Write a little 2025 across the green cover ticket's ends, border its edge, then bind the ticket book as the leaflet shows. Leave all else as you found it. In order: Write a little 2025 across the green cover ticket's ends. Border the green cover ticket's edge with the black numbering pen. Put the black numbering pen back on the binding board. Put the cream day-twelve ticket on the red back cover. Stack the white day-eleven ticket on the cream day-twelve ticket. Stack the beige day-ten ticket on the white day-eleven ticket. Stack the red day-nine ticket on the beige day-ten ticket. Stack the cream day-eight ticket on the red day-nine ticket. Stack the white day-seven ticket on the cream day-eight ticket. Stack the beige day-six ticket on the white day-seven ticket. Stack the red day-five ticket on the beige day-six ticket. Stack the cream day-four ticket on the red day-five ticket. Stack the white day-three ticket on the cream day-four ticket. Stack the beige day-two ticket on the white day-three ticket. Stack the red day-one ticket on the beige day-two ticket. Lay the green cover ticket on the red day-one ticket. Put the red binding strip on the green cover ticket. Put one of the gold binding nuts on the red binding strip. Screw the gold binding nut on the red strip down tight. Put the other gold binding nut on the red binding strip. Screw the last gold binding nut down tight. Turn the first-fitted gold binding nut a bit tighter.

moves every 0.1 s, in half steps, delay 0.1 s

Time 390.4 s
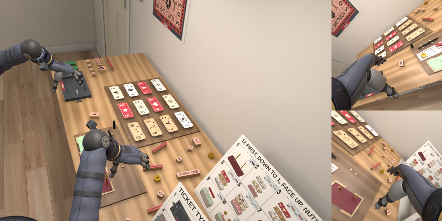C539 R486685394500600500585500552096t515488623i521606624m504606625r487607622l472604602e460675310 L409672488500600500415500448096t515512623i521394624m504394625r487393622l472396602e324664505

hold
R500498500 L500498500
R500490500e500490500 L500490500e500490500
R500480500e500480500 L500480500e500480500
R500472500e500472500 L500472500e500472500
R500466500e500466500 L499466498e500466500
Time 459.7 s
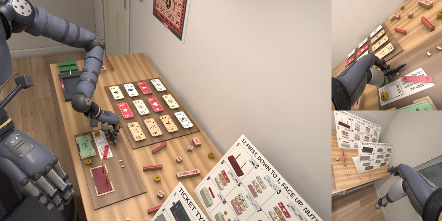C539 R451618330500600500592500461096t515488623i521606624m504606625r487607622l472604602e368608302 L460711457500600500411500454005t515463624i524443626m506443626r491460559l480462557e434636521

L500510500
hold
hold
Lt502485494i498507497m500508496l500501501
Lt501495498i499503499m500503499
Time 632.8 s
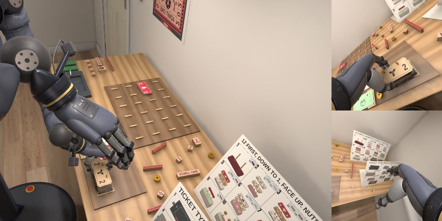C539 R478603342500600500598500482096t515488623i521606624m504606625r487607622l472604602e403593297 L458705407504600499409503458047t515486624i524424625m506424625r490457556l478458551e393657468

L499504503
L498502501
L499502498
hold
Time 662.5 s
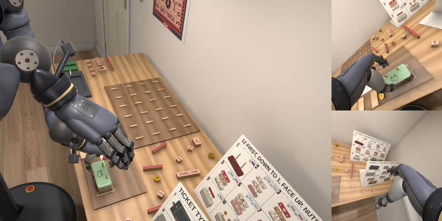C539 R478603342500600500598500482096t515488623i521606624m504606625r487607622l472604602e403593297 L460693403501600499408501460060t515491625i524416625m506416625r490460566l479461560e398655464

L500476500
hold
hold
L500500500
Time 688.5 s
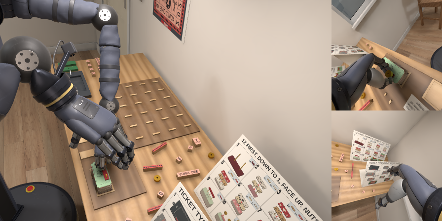C539 R478603342500600500598500482096t515488623i521606624m504606625r487607622l472604602e403593297 L460700411501600500520500598018t516471624i524437626m506438625r490458560l478460555e455588477

L497498499501596502500e494542466
L498498501501582502500e491550476
L500500500501562502500e489542476
L500498500500534500500
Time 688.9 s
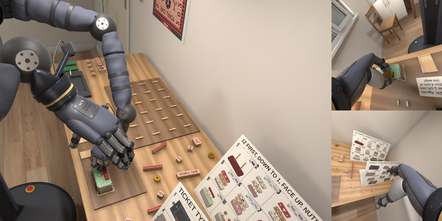C539 R478603342500600500598500482096t515488623i521606624m504606625r487607622l472604602e403593297 L460700411500600499576500565018t516471624i524437626m506438625r490458561l478460555e454597471

L498498501
L498498501502502499500e499504503
Le500506500
hold
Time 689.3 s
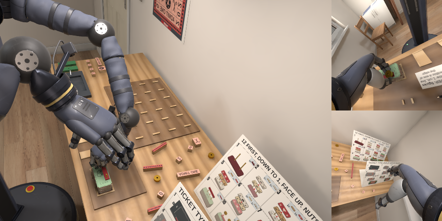C539 R478603342500600500598500482096t515488623i521606624m504606625r487607622l472604602e403593297 L460700411500600500582500557018t516471624i524437626m506438625r490458561l478460555e453598470

Lt500496499i500503499m499500500
L500500500498496501500t500499500i500501500m499500500
L498500501498488501500t500501500i500499500m500499500e500504517
L498498501500466500500t500502500i500498500m501498500e500502540
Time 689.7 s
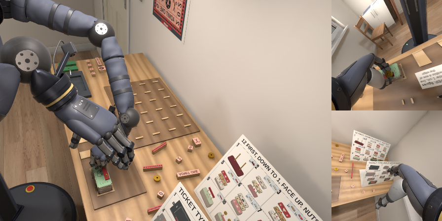C539 R478603342500600500598500482096t515488623i521606624m504606625r487607622l472604602e403593297 L460700411500600500581500559019t515471624i524437626m506438625r490458561l478460555e453599472

L500500500500442500500t500503500i500496500m501496500
L500500500500418500500t500504500i500495500m500495500
L499500503500404500500t500504500i500495500m500495500r500500502l500500502
L498498501500412500500t500502500r500502503l501501502
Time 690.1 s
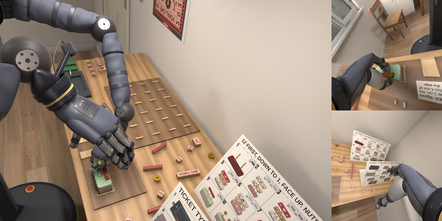C539 R478603342500600500598500482096t515488623i521606624m504606625r487607622l472604602e403593297 L460700411500600501543500590027t515475625i524432626m506434625r490458561l478460555e453595483

L500498500499430498500m500498501r500502503l500501504
L500498500499460498500r500501503
L501500502m500499500l500500502
Lr500500502
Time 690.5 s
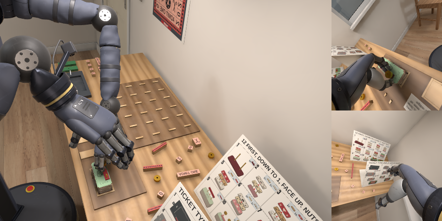C539 R478603342500600500598500482096t515488623i521606624m504606625r487607622l472604602e403593297 L460700411500600500502500600031t515476625i524430626m506431626r490460565l478461559e454590484

hold
L500500500500496500500
L499500498500474500500
L497500497498446501500
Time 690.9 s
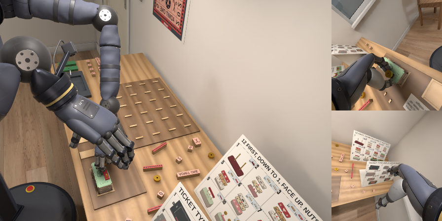C539 R478603342500600500598500482096t515488623i521606624m504606625r487607622l472604602e403593297 L460700411500600500498500600031t515476625i524430626m506430625r490460566l479461559e455589483

L499498496498420501500e505484477
L502498499500402500500e497518499
L499502504502396499500e486560526
L498504505502394499500e472600540
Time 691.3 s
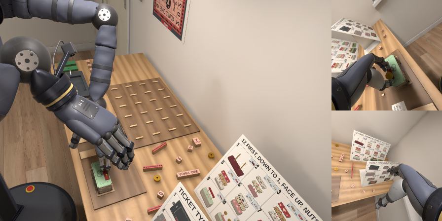C539 R478603342500600500598500482096t515488623i521606624m504606625r487607622l472604602e403593297 L461700410500600499439501579032t515477625i524430626m506430625r490460566l479461559e454593483

L498502505502394499500e467604520
L499502504503394501500
L499500498500394500500e477570453
L499500496500394500500
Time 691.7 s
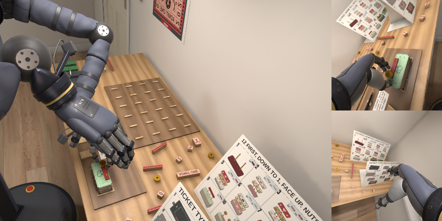C539 R478603342500600500598500482096t515488623i521606624m504606625r487607622l472604602e403593297 L460700411499600500401499512032t515477625i524430626m506430625r490460566l479461559e448612481

L499500498502394499500e473558435
L500502500502392499500
L499500498499392498500e468546435
L499500498500396500500
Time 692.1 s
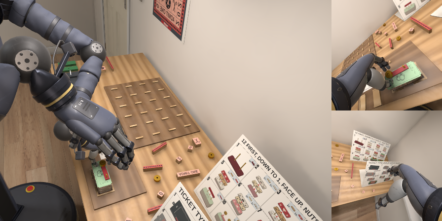C539 R478603342500600500598500482096t515488623i521606624m504606625r487607622l472604602e403593297 L460700411500600500423500436031t515477625i524430626m506430625r490460566l479461559e442624468

L501500497502412499500e479520448
L500502500502432499500
L500500500500462500500
hold
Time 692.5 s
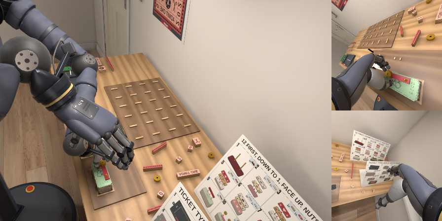C539 R478603342500600500598500482096t515488623i521606624m504606625r487607622l472604602e403593297 L460700411500600500473500404031t515477625i524430626m506430625r490460566l479461559e438627459

L501500502
hold
hold
hold
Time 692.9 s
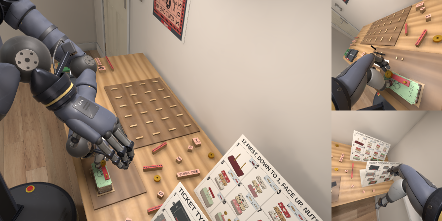C539 R478603342500600500598500482096t515488623i521606624m504606625r487607622l472604602e403593297 L460700411500600500474500403031t515477625i524430626m506430625r490460566l479461559e438627459

Lt500494500i500506500m500504500
hold
Li500506500m500504500
Lt500499499i500502499m499500500
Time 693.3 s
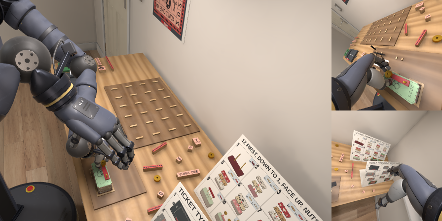C539 R478603342500600500598500482096t515488623i521606624m504606625r487607622l472604602e403593297 L460700411500600500474500403023t515472625i524435626m506434625r490460566l479461559e438627459

Lt500493498i499504499m500503499r500499499
Lt501485496i499507498m500506498r500500497l501500498
Lt501484496i499508498m500507498
Li499508497r500500497l501499497
L501500502500514500500t502487497i499508498m500503499r500500497l501500497
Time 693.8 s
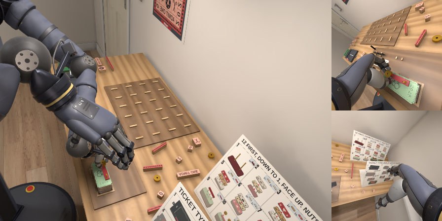C539 R478603342500600500598500482096t515488623i521606624m504606625r487607622l472604602e403593297 L460700411500600500474500403017t515469624i524437625m506437624r490460563l479461558e438627459

L501500502500538500500t501490497i499507498m500502499
L501498502500562500500t501491497i499505498r500500497l500500498e522478531
L501500502500584500500r500500497l500500498
L501500502500596500500t500492498i499505499m500501500l500500498e529462551
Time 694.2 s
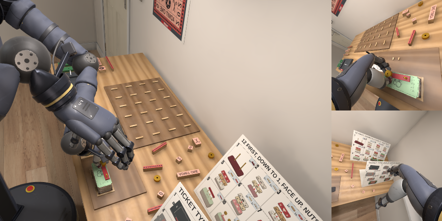C539 R478603342500600500598500482096t515488623i521606624m504606625r487607622l472604602e403593297 L460700411500600500442500418017t515469624i524437625m506437624r491460560l479461555e442624466

L501498502500598500500t500491497m500502499r499499498l500499498
L501500502500598500500t501488496i498507498m500504498e528450556
L500500500500598500500t500488497r499499498l500499499
L502500499498598501500i498508498m500504499r500499499l500499499e524444555
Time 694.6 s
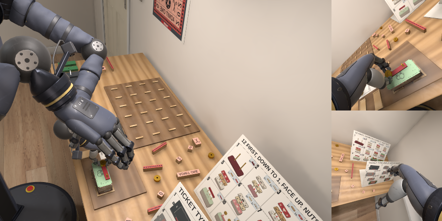C539 R478603342500600500598500482096t515488623i521606624m504606625r487607622l472604602e403593297 L460700411500600501402500479016t516468623i524437625m506437624r490459558l479460552e447614477

L502498499498600501500i499508498r500499499
L503498501498600501500
L502500499498600501500e502464559
L502500499500600500500t500490497i499506498m500502499r500499499l500499499e501468544
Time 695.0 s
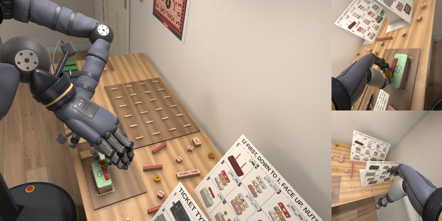C539 R478603342500600500598500482096t515488623i521606624m504606625r487607622l472604602e403593297 L460700411500600500414500552016t516469624i524437625m506438624r490459557l478459552e450603489

L504500499498598501500t500492498i499505499
L503500497498598501500t499494498i499504499m500501500r500498499
L503498497498600501500
L503498497498600501500t499495499r500500501l501501501
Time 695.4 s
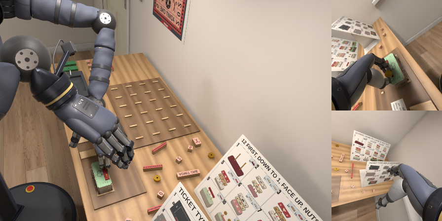C539 R478603342500600500598500482096t515488623i521606624m504606625r487607622l472604602e403593297 L460701411501600500473500596017t515469624i524437625m506437624r490457556l478458551e454591486

L503498497500598500500e512474428
L502498495501598502500t500494499e503506444
L501498496501600502500e496532459
L501500497500590500500m501500500e492546467
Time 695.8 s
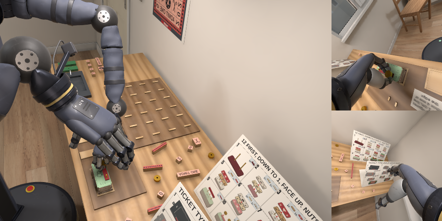C539 R478603342500600500598500482096t515488623i521606624m504606625r487607622l472604602e403593297 L460700411500600499546501589017t515470624i524437625m506437625r490458557l479459552e455591474

L502500499502574499500t499495499i500503499r500500501l500500501e490546472
L502500499502550499500t499496499
Lt499497499i499503499r500500502l500501502e496518489
L499500498501504502500t499498499r500501502
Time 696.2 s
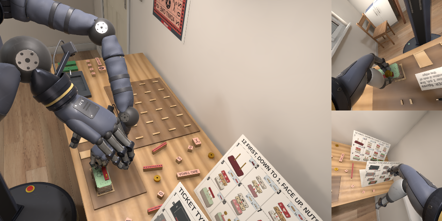C539 R478603342500600500598500482096t515488623i521606624m504606625r487607622l472604602e403593297 L460700411500600500582500557018t515469624i524437625m506436625r490458558l478459552e453598470

Ll501501502
L499500498500500500500t500497499r500501501
L499500498499498498500t500498500i500501500
L500498500500494500500t500499500i501500500m499500500r500499499l499500499
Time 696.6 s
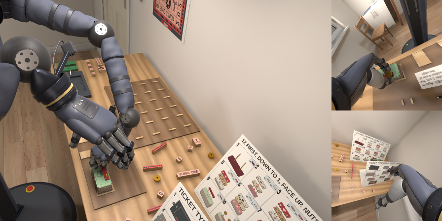C539 R478603342500600500598500482096t515488623i521606624m504606625r487607622l472604602e403593297 L460700411500600500582500557018t515470624i524437625m507436625r490459560l479460554e453598470

L500498500500478500500t500501500i500498500m500498500r500499499e500506530
L502500499500454500500t500503500i500497500m500497500
L501500502500430500500t500504500i499496500m501495500
L501500502500408500500t500504500i500495500m500496500r500501502l501500501
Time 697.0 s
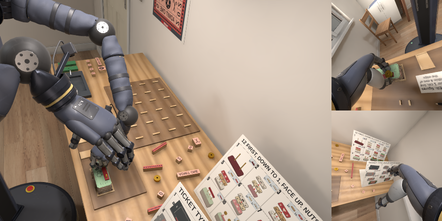C539 R478603342500600500598500482096t515488623i521606624m504606625r487607622l472604602e403593297 L460700411500600500565500576023t514472624i524435625m506434625r490458559l478460554e453597479

L498500501500396500500r500500502l501501504
L497498499498392501500r500500502
L499498498497390499500r500500502l500500504
L499498498499390498500l500500502e505482479
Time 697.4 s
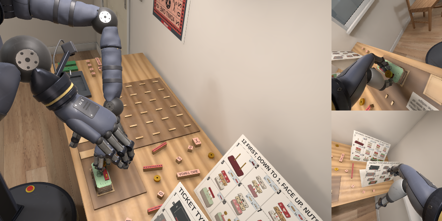C539 R478603342500600500598500482096t515488623i521606624m504606625r487607622l472604602e403593297 L460700410499600499493501600030t514475624i524430625m506431625r490458561l479461557e455588482

L501500502499390498500t501501500r499500502l500500502e494528508
L498504505502392499500r499500502e480576535
L498504507503392501500e468604535
L498502507503392501500r500500502
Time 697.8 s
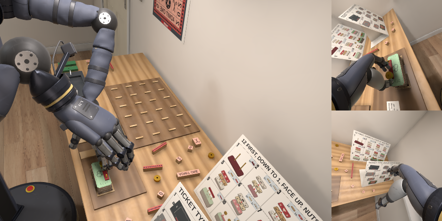C539 R478603342500600500598500482096t515488623i521606624m504606625r487607622l472604602e403593297 L461700410500600499422501562031t515476624i524430625m506431625r490459564l478461559e451601486

L499502503503392501500l501500500
L497502497502390499500r500501501e477568442
L498502494502390499500r500501501
L499502496500392500500e471558432
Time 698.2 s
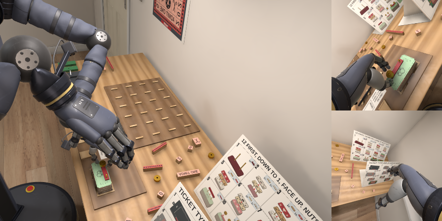C539 R478603342500600500598500482096t515488623i521606624m504606625r487607622l472604602e403593297 L460700411500600499401500484031t515476624i524430625m506431625r490459565l479461559e446617477

L497502499500390500500
L497502499502390499500e467544431
L497502499503400501500e475526437
L499500496501420502500
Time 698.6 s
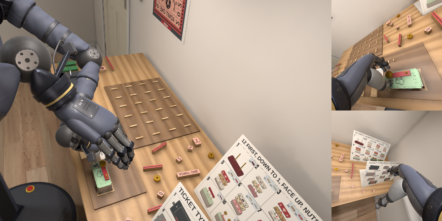C539 R478603342500600500598500482096t515488623i521606624m504606625r487607622l472604602e403593297 L460700411501600500444500417031t515476624i524430625m506431625r490460566l479461559e440626463

L497500499500446500500
L498500501500476500500
hold
hold
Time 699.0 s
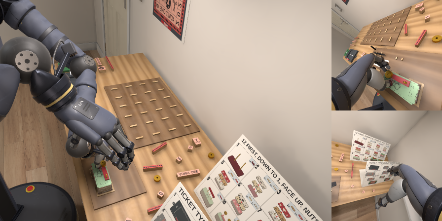C539 R478603342500600500598500482096t515488623i521606624m504606625r487607622l472604602e403593297 L460700411500600500474500403031t515476624i524430625m506431625r490460566l479461559e438628459

hold
Lt500495500i500505500m500504500
hold
Lt500495500i500505500m500504500
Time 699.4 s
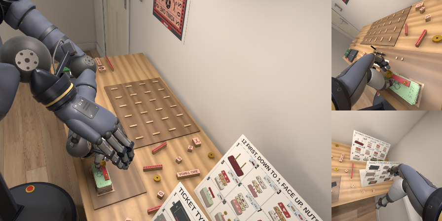C539 R478603342500600500598500482096t515488623i521606624m504606625r487607622l472604602e403593297 L460700411500600500474500403027t515474624i524432625m506432625r490460566l479461559e438628459

Lt500499500i500501500m500500501
Lt500493498i499504499m500503499r500500499l500500499
Lt501484495i499508498m500507497r500500497l500500498
Lt502478493i498511497m499510496l501500497
Lt502485496i499507498m500506498r500500497
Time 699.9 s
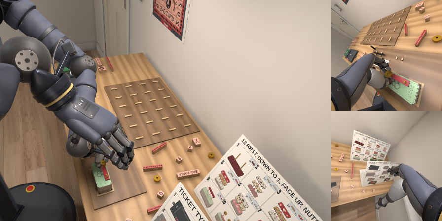C539 R478603342500600500598500482096t515488623i521606624m504606625r487607622l472604602e403593297 L460700411500600500474500403017t515469624i524437625m506437624r490460564l479461558e438628459

L501500502500512500500t501485496i499508498m500506498r500500497l501499497
L501500502500536500500t501487496e512486517
L501500502500564500500t501488497i499507498m500504499r500500497l500500498
L501500502500586500500t500492498i499504499m500502500r500499497l500500498
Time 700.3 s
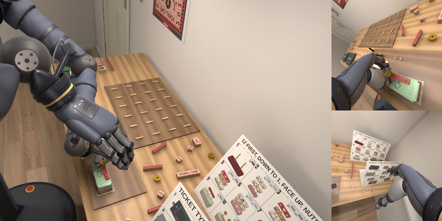C539 R478603342500600500598500482096t515488623i521606624m504606625r487607622l472604602e403593297 L460700411500600500456500410016t516469624i524437625m506437624r490460561l479460555e440625463

L501500502500596500500t500493498l500500498e531464551
L503500501500598500500m500502499r500499497l500499498
L502502499500598500500l500499498e528452556
L500502500498598501500r500499498
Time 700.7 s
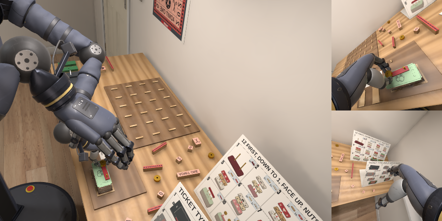C539 R478603342500600500598500482096t515488623i521606624m504606625r487607622l472604602e403593297 L460700411500600500408500461017t515470624i524437625m506437625r490459557l479460552e446617475

L500500500498598501500e522446556
L502500499500598500500
L502500499500600500500
L503500501498600501500e504462558
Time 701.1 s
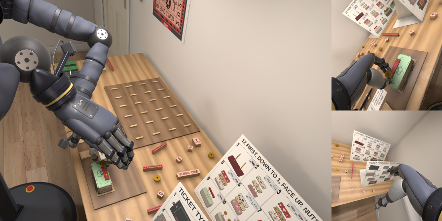C539 R478603342500600500598500482096t515488623i521606624m504606625r487607622l472604602e403593297 L460700411500600501406500535017t515470624i524438625m506437624r490458556l478459551e450605486

L502500499498598501500e502466546
L502500499498598501500
L501502497498600501500
L503502497498600501500
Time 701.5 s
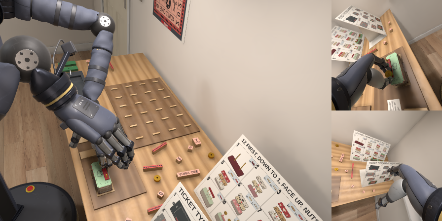C539 R478603342500600500598500482096t515488623i521606624m504606625r487607622l472604602e403593297 L460700411501600500455500589017t515469624i524437625m506437624r490458556l478459551e452595489

L503500497501598502500t500491498i499505498m500503499r499499500l500499500
L501500497501598502500e512472428
L501500496500598500500e503506444
L501500497500598500500t501490497e497536461
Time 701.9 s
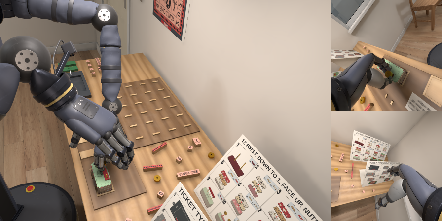C539 R478603342500600500598500482096t515488623i521606624m504606625r487607622l472604602e403593297 L460701411500600499529500596017t515469624i524437625m506437624r490457556l478458551e455589476

L499500498501590502500m500504499e491548469
L500500500503574501500t500490497e490548472
L499500498502548499500t500490497i499507498
L499500498500520500500e497518491
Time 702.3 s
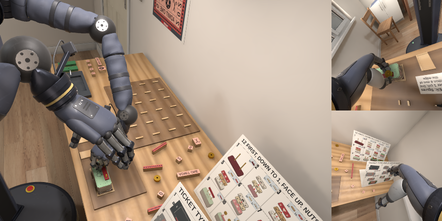C539 R478603342500600500598500482096t515488623i521606624m504606625r487607622l472604602e403593297 L460701411500600500579500561017t516469624i524437625m506437625r489457556l478458551e454597470

Lt500492498i499506499m500503499
L500500500
L500500500500500500500
L500500500500498500500t500495499i499503499m500502500
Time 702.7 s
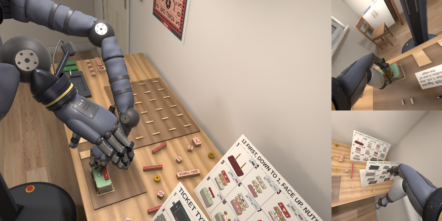C539 R478603342500600500598500482096t515488623i521606624m504606625r487607622l472604602e403593297 L460700411500600500582500557017t516469624i524437625m506437625r489457556l478458551e453598470

L500500500500494500500t500499500i500500499m500501500
L500502500500478500500t500501500i500498500m500499500e499506526
L500502500500456500500t500503500i500497500m500497500
L500500500500430500500t500504500i500496500m500495500
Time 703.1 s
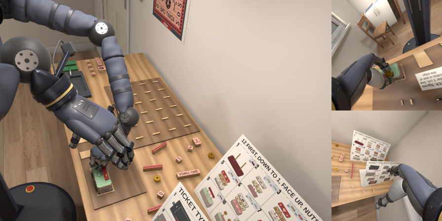C539 R478603342500600500598500482096t515488623i521606624m504606625r487607622l472604602e403593297 L460701411500600500574500567020t515471624i524436625m506436625r489457556l478458551e453599475

L501498502500408500500
L500498500500396500500t500503500i500497500m500497500r500501502l500501502
L499498498498392501500i500498500r501503504
L499498498498390501500t500502500m500499500r500502506l501502505
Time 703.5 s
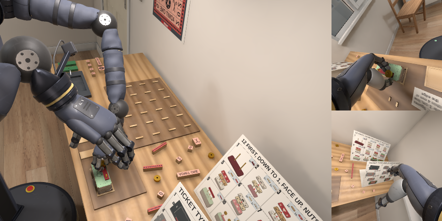C539 R478603342500600500598500482096t515488623i521606624m504606625r487607622l472604602e403593297 L460701411500600500514500599028t515474624i524432625m506431625r490458557l478459552e454591483

L500500500499390498500i500499500r500501504l501501504e505484483
L501500502499390498500r500500502l500500503e493530511
L497502503502392499500r500500502l500500502e479578537
L498502505503392501500r500500502e467606533
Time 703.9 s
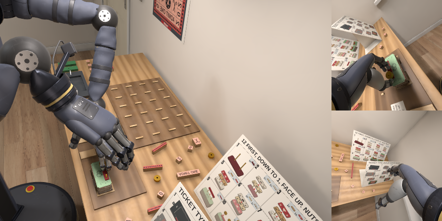C539 R478603342500600500598500482096t515488623i521606624m504606625r487607622l472604602e403593297 L461700410500600498436501577030t515476624i524431625m506431625r490460562l478460557e453596485

L498504507503390501500r500500502
L499502503502390499500r500500502l501500501e474578463
L497502497502392499500m500499500r500500502
L498502494500392500500l500500501e475562435
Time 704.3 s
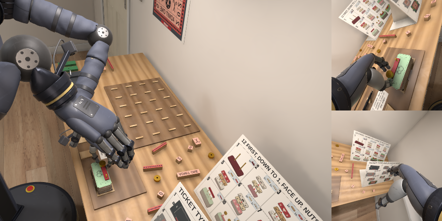C539 R478603342500600500598500482096t515488623i521606624m504606625r487607622l472604602e403593297 L460700411500600499400500505030t515476624i524431625m506431625r490460565l478460558e447614481

L497502497500390500500
L499500498502390499500l500501501e469552430
L498502501503390501500
L497502499501400502500e475526437
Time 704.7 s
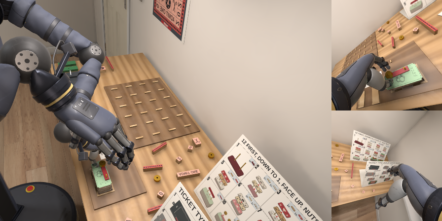C539 R478603342500600500598500482096t515488623i521606624m504606625r487607622l472604602e403593297 L460700411501600500429500430031t515476624i524431625m506430625r490460566l478461559e440626467

L497502497500418500500
L501498497500446500500
L498500501501476502500
hold
